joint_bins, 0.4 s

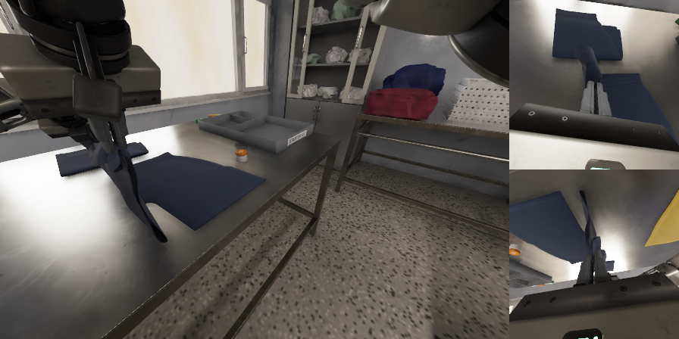R joints 131 -15 -83 72 -69 70 -146, 321 255 238, 26 46 -85, -87 50 0, 4. L joints 119 77 -103 93 -123 80 59, 509 556 157, 53 52 -67, 70 -72 0, 3. Torso joints 228. Base. Head 10 30. Camera 129 16 326, 85 15 -50, 17 -98 0

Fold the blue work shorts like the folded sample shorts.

128 124 130 124 129 129 126 2 129 133 129 129 127 131 126 2 128 128 128 126 128 128
